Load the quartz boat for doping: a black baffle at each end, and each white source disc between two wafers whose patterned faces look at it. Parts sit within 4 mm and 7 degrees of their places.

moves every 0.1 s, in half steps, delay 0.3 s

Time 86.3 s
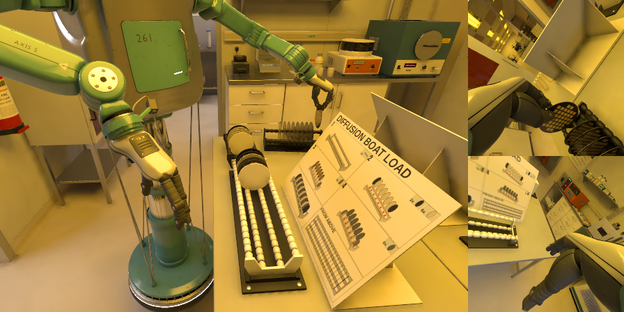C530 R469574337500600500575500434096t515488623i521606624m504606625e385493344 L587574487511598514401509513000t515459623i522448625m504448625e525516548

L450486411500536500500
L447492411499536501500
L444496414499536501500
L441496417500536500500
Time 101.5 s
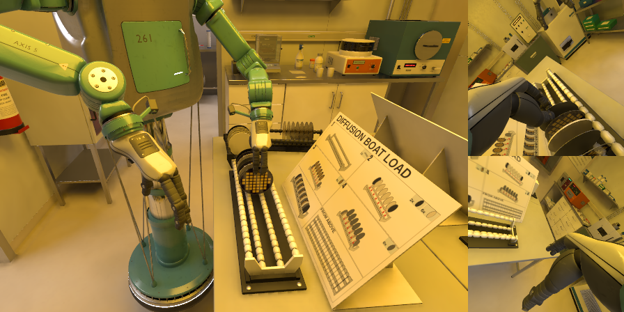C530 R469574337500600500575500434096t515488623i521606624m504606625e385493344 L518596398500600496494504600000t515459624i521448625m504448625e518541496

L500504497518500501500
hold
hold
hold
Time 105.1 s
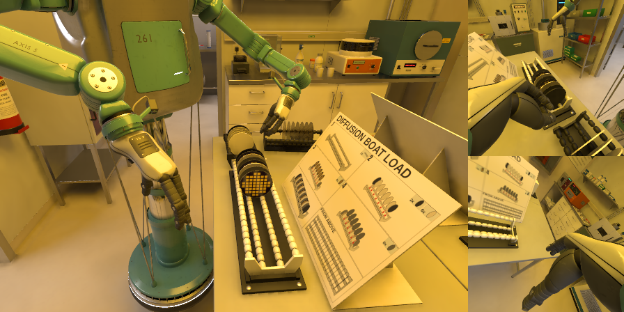C530 R469574336500600500575500434096t515488623i521606624m504606625e385493344 L529587457438578507498490599007t515464624i521442626m504442625e523529537

L487516510
L492510500
L496504499
hold
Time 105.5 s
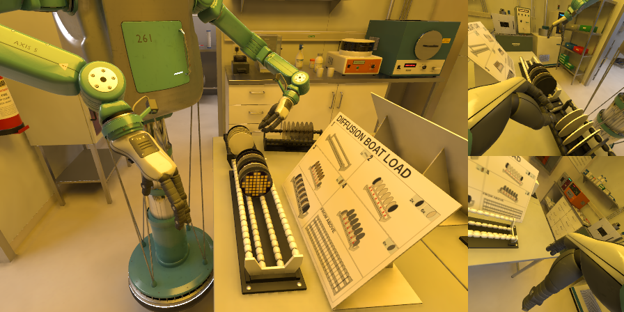C530 R469574337500600500575500434096t515488623i521606624m504606625e385493344 L528591468429570506499490600007t515464624i521442626m504442625e521530539

hold
hold
L487512499
L475524497
L467532496
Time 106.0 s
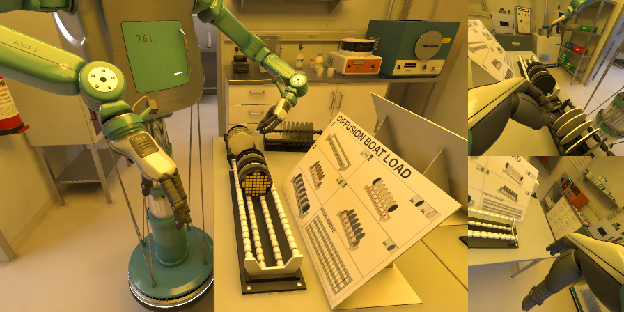C530 R469574337500600500575500434096t515488623i521606624m504606625e385493344 L527592468429570506499490600007t515464624i521442626m504442625e521530539

L466534498
L472530497
L477524497
L483516497
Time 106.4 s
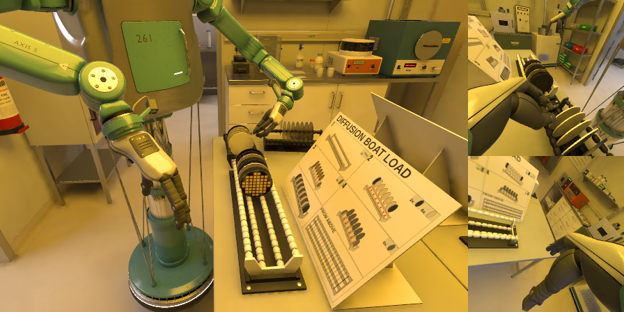C530 R469574337500600500575500434096t515488623i521606624m504606625e385493344 L521597467429570506499490600007t515464624i521442626m504442625e518533539

L489510500
L494506500
hold
L500500500t500501500
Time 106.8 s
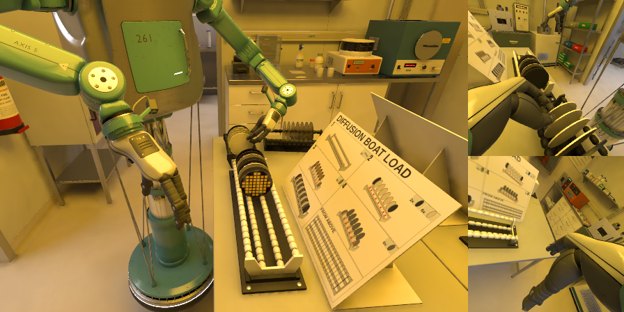C530 R469574337500600500575500434096t515488623i521606624m504606625e385493344 L517602467429570506499490600007t515464624i521442626m504442625e516535539

hold
Lt500498500i500504499m500502500
Lt500496500i500506499m500505500
Li500506500
Lt500501500i500504500m500505500
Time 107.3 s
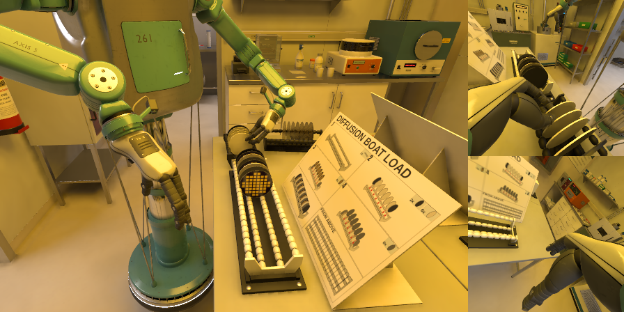C530 R469574337500600500575500434096t515488623i521606624m504606625e385493344 L516602467429570506499490600006t515464624i521443626m504442625e516535539

L500500500497498500500t501498499i499500499m500500499
L500496503492490500500t501493498i499502498m501500499
L500492506484482499500t501488497i499503498m501501499
L499488507480480497500i500505498
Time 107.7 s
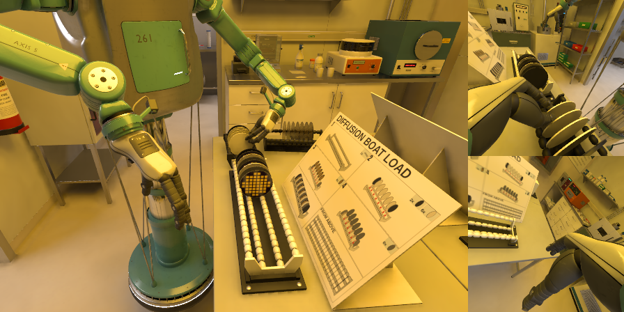C530 R469574337500600500575500434096t515488623i521606624m504606625e385493344 L516602467429570505498491600001t515463624i521448625m504447625e516535540

L497484506480480497500t501491497
L499472504487488499500i500507498m500504499
L500456500m500504498e506472525
L501436499e519456527
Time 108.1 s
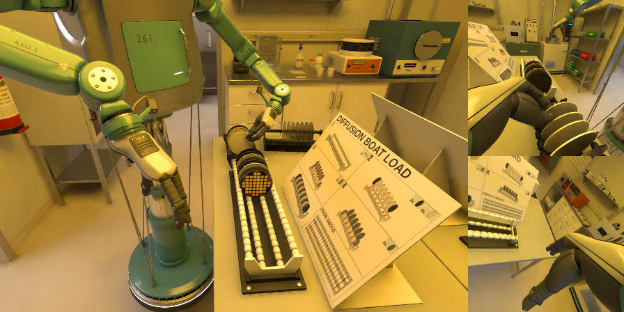C530 R469574337500600500575500434096t515488623i521606624m504606625e385493344 L516600467431571486484504599000t515460624i521447625m505446625e511534548

L501418496500500500500
L500410477500500494500
L500412455501500487500
L499426429503502480500
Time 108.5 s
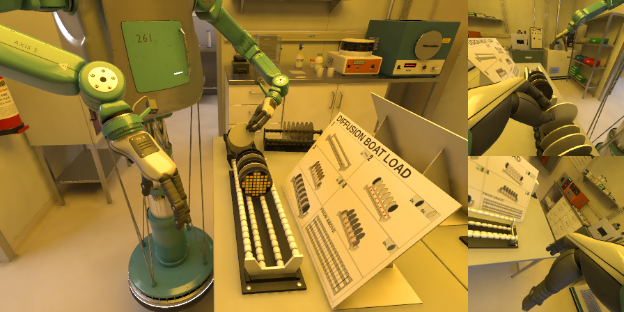C530 R469574337500600500575500434096t515488623i521606624m504606625e385493344 L517587467432571484483506598000t515460624i521448625m504447624e514525554

L499444412503502475500
L499458401501502470500
L500468397501500470500
L499478395502500469500
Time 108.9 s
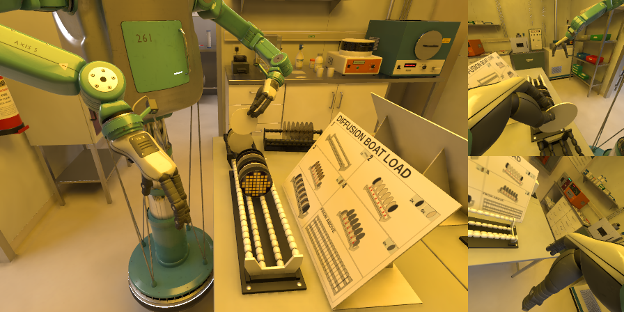C530 R469574337500600500575500434096t515488623i521606624m504606625e385493344 L517571453442580486485506599000t515460624i521448625m504447624e521521550

L499482393501500467500
L499486393501500467500
L497490394502502466500
L497494394502502466500
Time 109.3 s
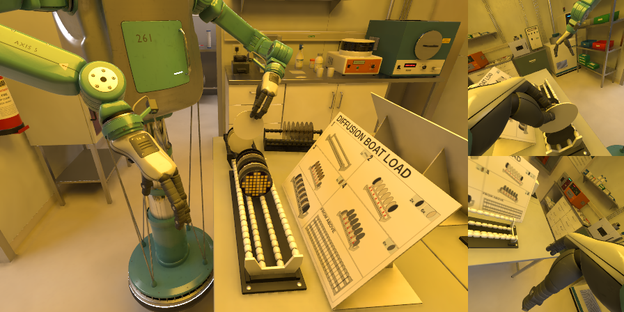C530 R469574337500600500575500434096t515488623i521606624m504606625e385493344 L517566430462592488488508599000t515460624i521448625m504447624e526528531

L497498394502500466500
L496516398501500467500
L496538410501502470500
L498570442500502480500
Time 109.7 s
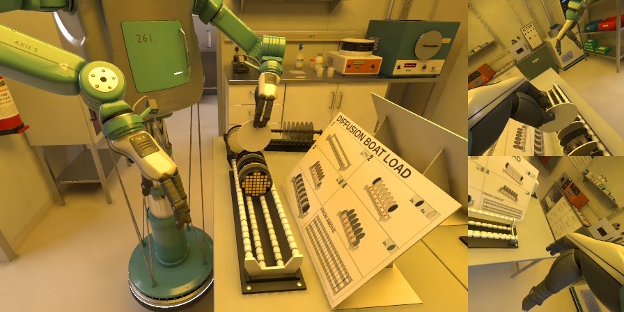C530 R469574337500600500575500434096t515488623i521606624m504606625e385493344 L518565407486599491490508599000t515460624i521448625m504447624e527533506

L500592477
L500592497
L500576503
L500554503
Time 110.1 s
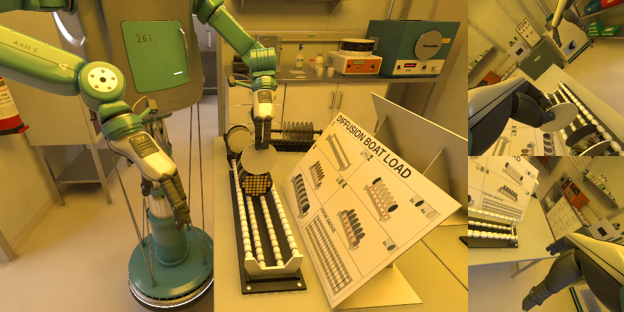C530 R469574336500600500575500434096t515488623i521606624m504606625e385493344 L518578393500600492493508599000t515460624i521448625m504447624e521537493

L500532503
L501514501
hold
hold
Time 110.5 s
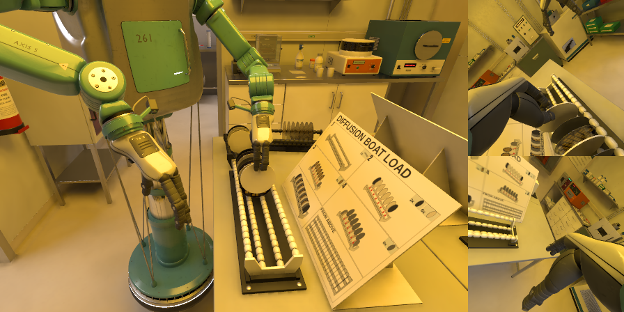C530 R469574336500600500575500434096t515488623i521606624m504606625e385493344 L518590393500600491493509599000t515460624i521448625m504447624e518540494

hold
L500510500504498499500
L499518499508496500500
L499520499
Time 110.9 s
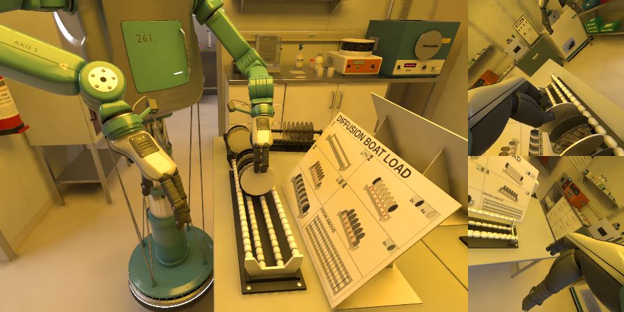C530 R469574337500600500575500434096t515488623i521606624m504606625e385493344 L518590393500600491493509599000t515460624i521448625m504447624e518540494

L499520499503500500500
L499518499510500501500
L500516497518500501500
L500512494524500501500
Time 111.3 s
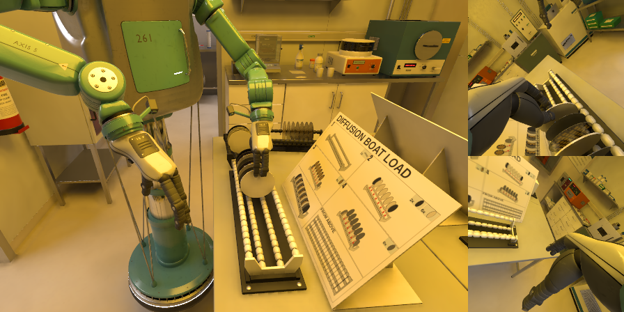C530 R469574336500600500575500434096t515488623i521606624m504606625e385493344 L518594393500600495491505599000t515460624i521448625m504447624e516541492

L501510496524500501500
L500502497516500501500
L500500500
hold
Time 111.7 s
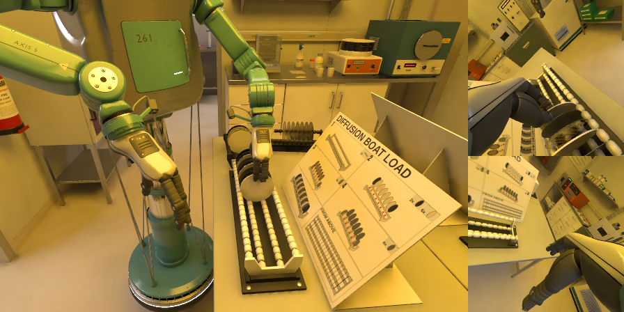C530 R469574336500600500575500434096t515488623i521606624m504606625e385493344 L518597393499599511491489599000t515460624i521448625m504447624e516538483

hold
Lt500493498i499504498m500502499
Lt500498500i500501500m500501500
Lt500501500i500499500m500499500
Lt500501500i500499500m500498500
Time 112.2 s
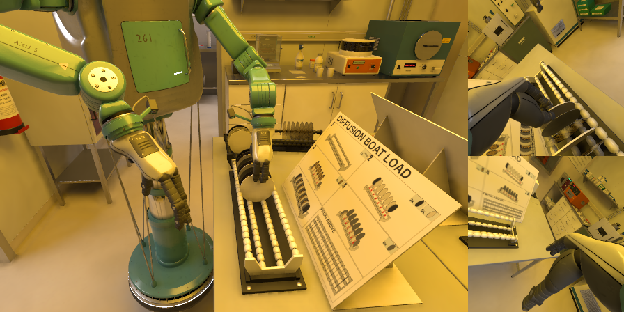C530 R469574337500600500575500434096t515488623i521606624m504606625e385493344 L518597393499599514491486599000t515461624i521448625m504447624e516537482

Lt500502500i500498500m500498500
Li500498500m500498500
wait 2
Lt500501499
Lt500502499
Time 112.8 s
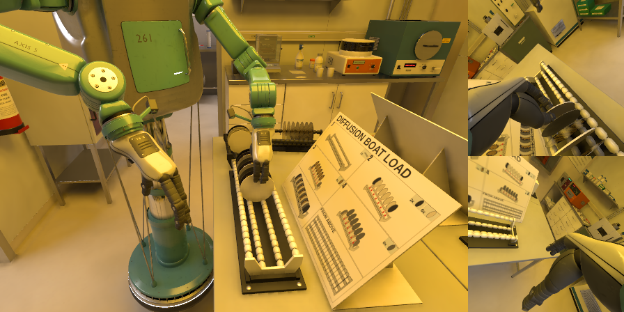C530 R469574337500600500575500434096t515488623i521606624m504606625e385493344 L518597393499599514491486599003t515463624i521445625m504444625e516537482

L500500497
hold
L500498497
L500490497
L500478500t500500501i500498500
L503460506500498500500m500499500
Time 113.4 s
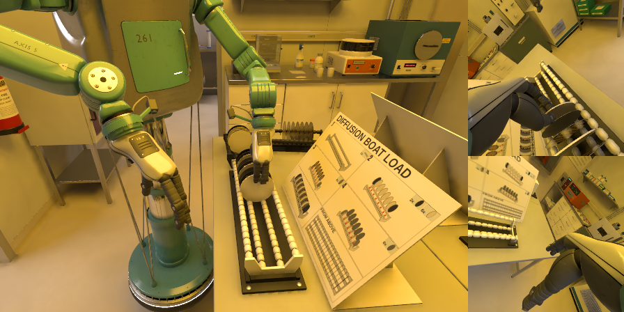C530 R469574337500600500575500434096t515488623i521606624m504606625e385493344 L518597393499599514491486599004t515464623i521445625m504444625e515537481

L506448514501494499500i500498500
L517452545501482496500m500498501
L528466575503472494500e530502572
L535482593503466494500e525504583
